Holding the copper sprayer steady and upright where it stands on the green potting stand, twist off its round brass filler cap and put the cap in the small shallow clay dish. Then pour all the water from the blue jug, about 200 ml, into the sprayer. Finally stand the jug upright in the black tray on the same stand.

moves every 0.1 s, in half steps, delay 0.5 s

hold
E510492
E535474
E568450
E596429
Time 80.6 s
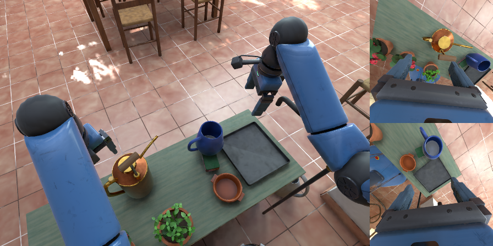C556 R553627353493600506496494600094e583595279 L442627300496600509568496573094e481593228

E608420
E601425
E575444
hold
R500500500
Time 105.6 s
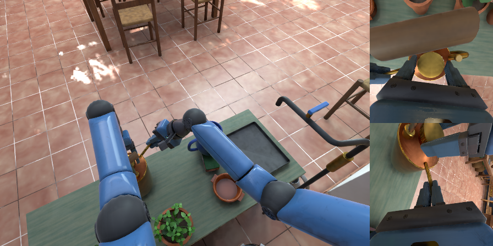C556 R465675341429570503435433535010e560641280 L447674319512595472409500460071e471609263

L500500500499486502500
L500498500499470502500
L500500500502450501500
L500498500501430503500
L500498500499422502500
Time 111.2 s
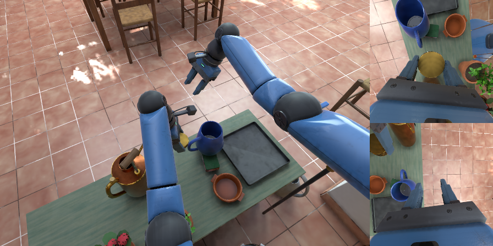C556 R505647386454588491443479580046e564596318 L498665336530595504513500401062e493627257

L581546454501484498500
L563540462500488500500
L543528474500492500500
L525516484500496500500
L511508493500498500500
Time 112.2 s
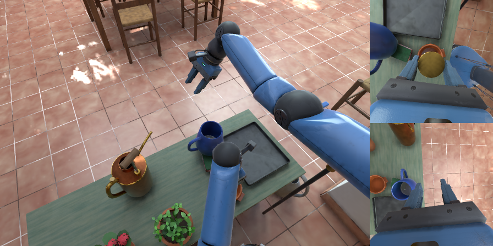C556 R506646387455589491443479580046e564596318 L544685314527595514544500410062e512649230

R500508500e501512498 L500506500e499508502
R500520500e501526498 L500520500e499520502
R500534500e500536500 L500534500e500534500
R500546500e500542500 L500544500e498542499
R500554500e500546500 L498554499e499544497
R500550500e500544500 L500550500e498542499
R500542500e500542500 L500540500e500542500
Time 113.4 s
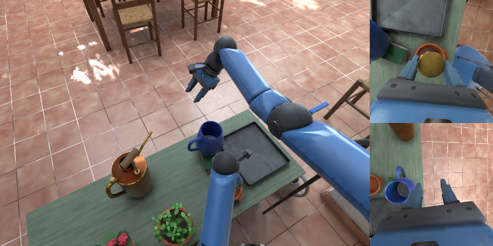C556 R506660387454589491443479580046e564608318 L544699314527595514544500410062e512661230

R500528500e500542500 L500526500e501540503
R500514500 L500514500
hold
hold
hold
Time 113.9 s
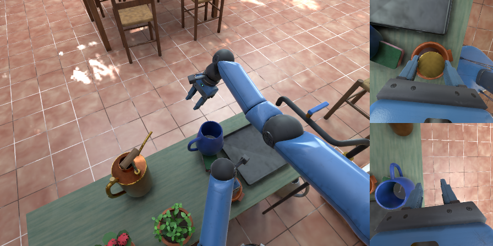C556 R506672387454589491444479580046e564620318 L544711314527595514544500410062e512673230

hold
hold
L498506499
L497514498
L494526499499500497500
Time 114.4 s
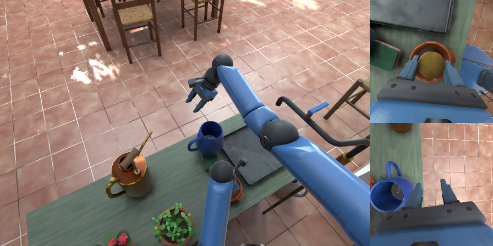C556 R506676387454589491444479580046e564625319 L544715314527595514544501410062e513678230

L494532499
L497532498
L499528497
L501520498
L500514500
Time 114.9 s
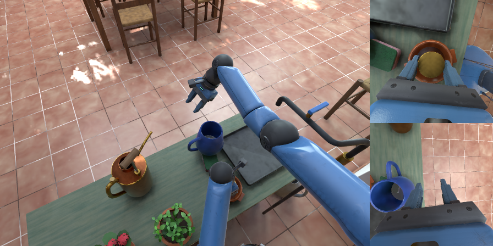C556 R506676387454589491443479580046e564625318 L544717314527595514544500410062e512679230

L500508500
L500504500500500500514
L501504498500500500504
L501502498
R500500500 L500496500
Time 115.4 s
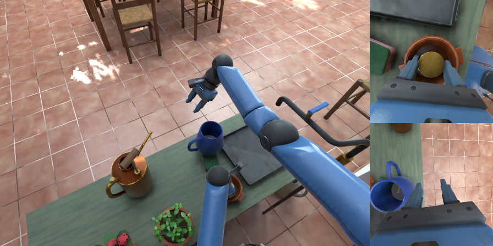C556 R506676387454589491443479580046e564625318 L543725314528595513544500410062e511679228

L499490502
L499470497
L499454493503498499500
L493438480504492498500
L484428468507486495500
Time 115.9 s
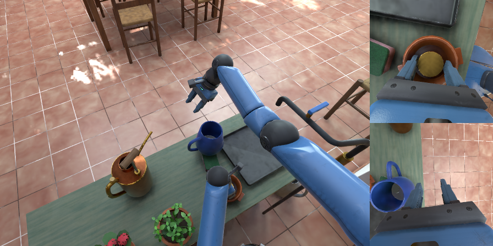C556 R506676387454589491443479580046e564625318 L543725314528595513544499410066e511679228

L471420454514478492500
L460414445518470489500
R500496496504502493500 L446410446521464487500
R500496491508502486503 L431408456522458485500
R503496483515502474500 L414412469523456483500
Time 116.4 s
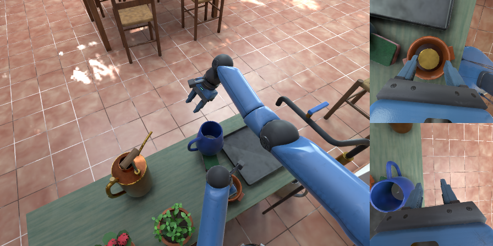C556 R506676387454589491443479580046e564625318 L542713311529594517548501412066e511680226

R503492474520504461504 L402418481525458484500
R507494460528506447500 L391426489524460486500
R509496448533508438500 L381438490521462487500
R510504434535508435500 L376450487521464487500
R512512426535508435500 L374458483520468489500
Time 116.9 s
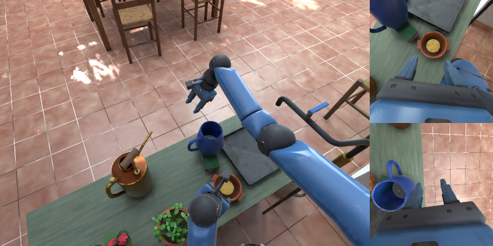C556 R506675385462592495443480580046e563628317 L527688298530584545575508434066e506687210

R513522425533508438500 L371468480517470491500
R513532429530506443500 L368476473517472491500
R509534440522506453500 L371484468516474493500
R505530455518504464500 L375488465513476494500
R503522470513502477500 L391492465510480494500
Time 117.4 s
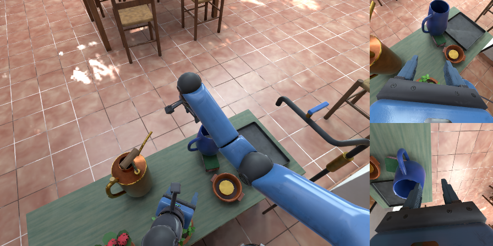C556 R508675371514596523440490579050e549642302 L495671295520568570594507466066e500688201

R503516483505502487500 L411496470507486495500
R501506494 L440498480506490497500
R501500498501500498500 L465500489
L484500496500496500500
hold
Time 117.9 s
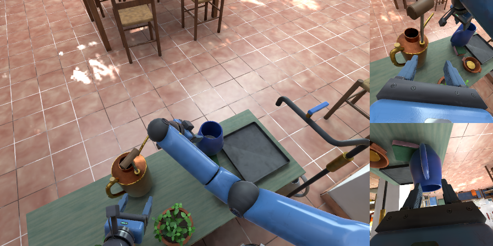C556 R510683355554574540441499581050e541652284 L460665287507556582600501490066e495688197

hold
hold
R500510500500502500500
R500520500500506500504 L499500497
R502534501500510500500
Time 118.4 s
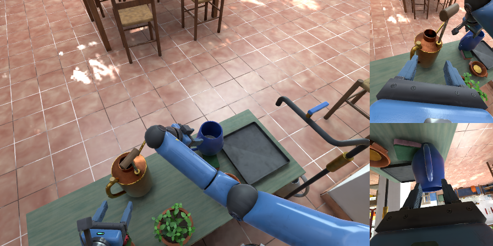C556 R510684354558571541442500581050e540653282 L448665284503553585600499497066e492688197

R502546501498512499500 L500500500
R503552499497510501500
R502548501499506502500
R503542502
R503532502502502501500
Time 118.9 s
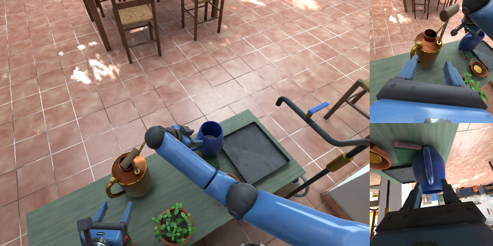C556 R510687354559571540445500583050e540652283 L448665283503553585600499497066e492688197

R504524500
R505518503
R505512503
R502506501
R500502500
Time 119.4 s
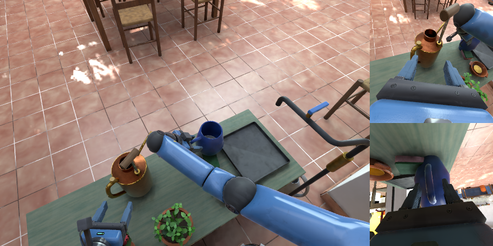C556 R511700354562571535450501587054e538647285 L448665283503553585600499497066e492688197

hold
hold
R500500500500500500460
R500500500500500500460
R500498500500500500460
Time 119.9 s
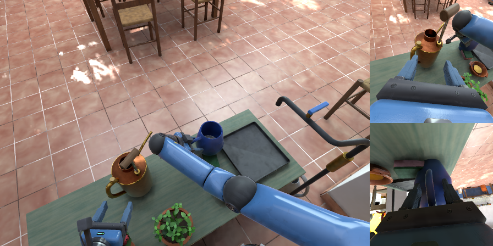C556 R512704355562571535451500587054e538647286 L448665283503553585600499497066e492688197

hold
R501500498500500500460
R501500498500500500468
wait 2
R502498501
R502492501
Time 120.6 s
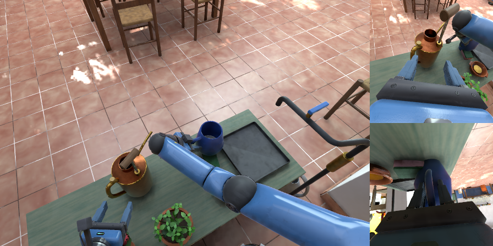C556 R512704355562571535451500587025e537646286 L448665283503553585600499497066e492688197

R502480501
R502466501
R500454500
R499450497502500497500
R499458497
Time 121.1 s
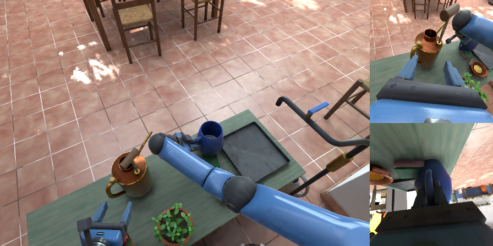C556 R512704355561571535451500587018e538647286 L448665283503553585600499497066e492688197

R500472500
R500484500
R501490498
R501494498503500495500
hold
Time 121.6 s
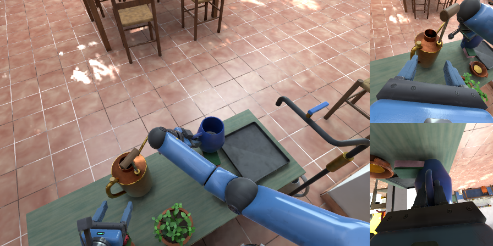C556 R512696355560572534451501587018e539649285 L448665284503553585600499497066e492688197

hold
hold
R501494498503500495500
hold
hold
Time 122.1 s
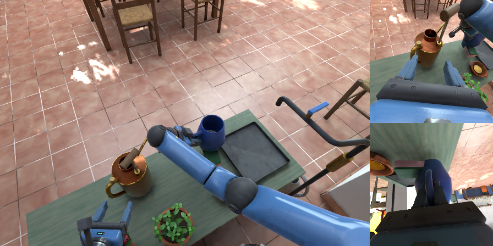C556 R512693355561572534451501587018e539649286 L448665284503553584600499497066e492688197

hold
hold
hold
hold
hold
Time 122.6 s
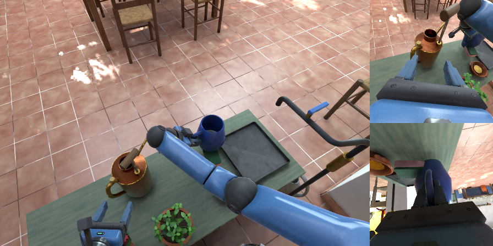C556 R512693355562571534451501587018e539648286 L448665284503553584600499497066e492688197

hold
hold
hold
hold
hold
hold
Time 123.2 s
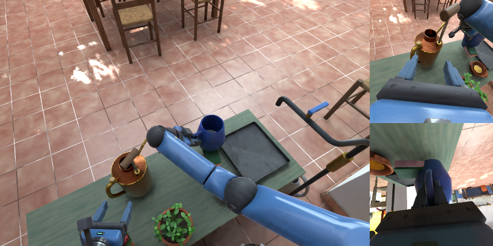C556 R512693355562571534451501587018e539648286 L448665284503553584600499497066e492688197

hold
hold
hold
hold
hold
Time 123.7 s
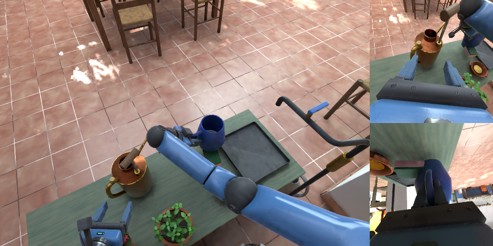C556 R512693355562571534451501587018e539648286 L448665284503553584600499497066e492688197

hold
hold
hold
hold
hold
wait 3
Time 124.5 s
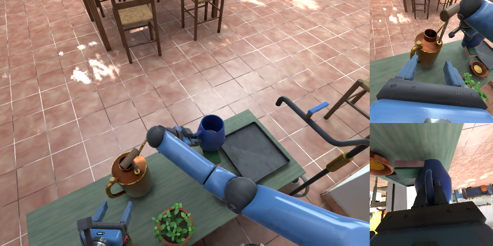C556 R512693355562571534451501587018e539648286 L448665284503553584600499497066e492688197

hold
hold
hold
hold
hold
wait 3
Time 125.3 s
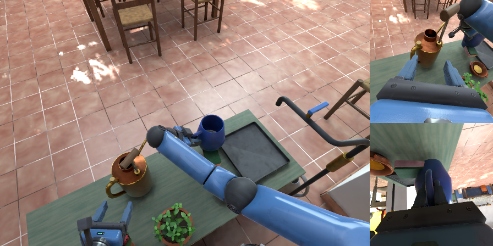C556 R512693355562571534451501587018e539648286 L448665284503553584600499497066e492688197

hold
hold
hold
hold
hold
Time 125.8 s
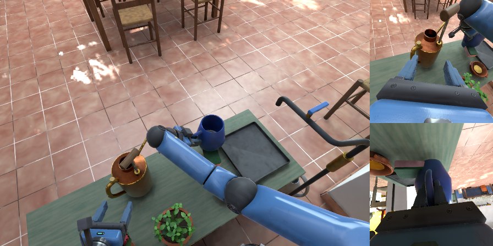C556 R512693355562571534451501587018e539648286 L448665284503553584600499497066e492688197

hold
hold
hold
hold
hold
hold
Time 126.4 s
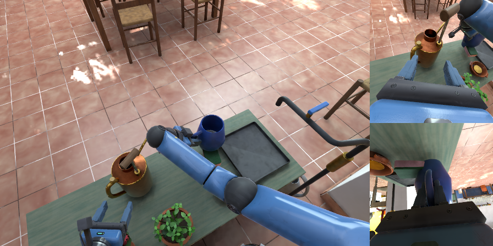C556 R512693355562571534451501587018e539648286 L448665284503553584600499497066e492688197

hold
hold
hold
hold
hold
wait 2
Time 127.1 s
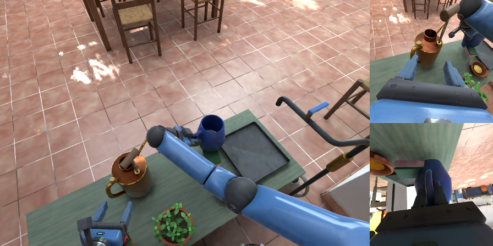C556 R512693355562571534451501587018e539648286 L448665284503553584600499497066e492688197

hold
hold
hold
hold
hold
hold
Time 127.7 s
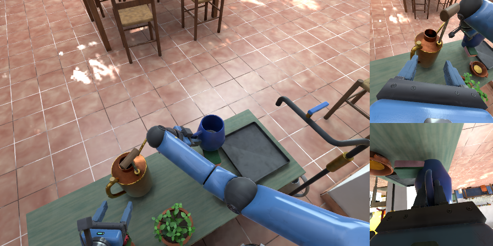C556 R512693355562571534451501587018e539648286 L448665284503553584600499497066e492688197

hold
hold
hold
hold
hold
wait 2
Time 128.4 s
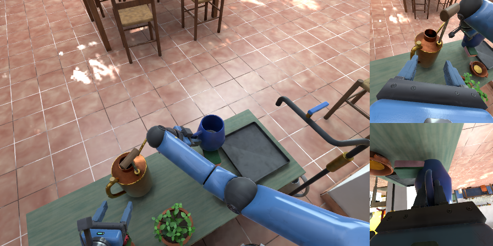C556 R512693355562571534451501587018e539648286 L448665284503553584600499497066e492688197

hold
hold
hold
hold
hold
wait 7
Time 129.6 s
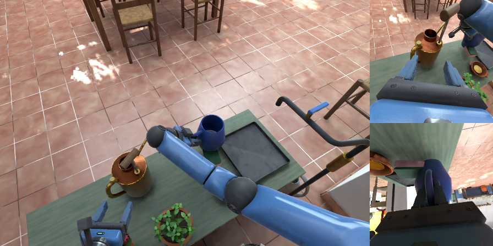C556 R512693355562571534451501587018e539648286 L448665284503553584600499497066e492688197

hold
hold
hold
hold
hold
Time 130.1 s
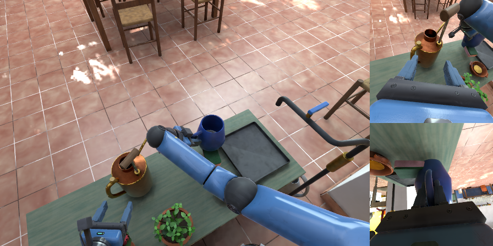C556 R512693355562571534451501587018e539648286 L448665284503553584600499497066e492688197

hold
hold
hold
hold
hold
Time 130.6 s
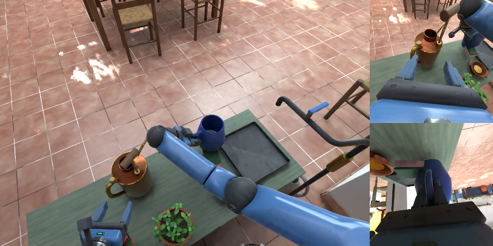C556 R512693355562571534451501587018e539648286 L448665284503553584600499497066e492688197

hold
hold
hold
hold
hold
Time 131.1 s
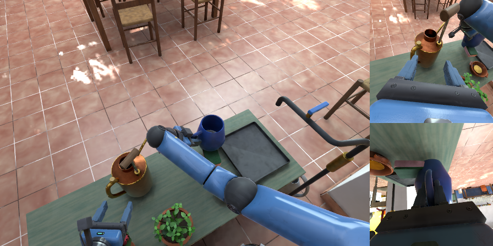C556 R512693355562571534451501587018e539648286 L448665284503553584600499497066e492688197

hold
hold
hold
R496488502504496498500
R492482509504490498500
R485474519502482497500
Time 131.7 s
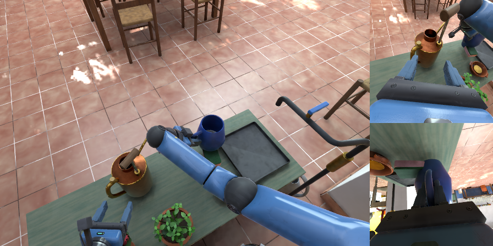C556 R512693355562571534451501587018e539648286 L448665284503553584600499497066e492688197

R477466528500472496500
R466454536502462497500
R455448539502454497500
R446446538502446497500
R441444535500442496500
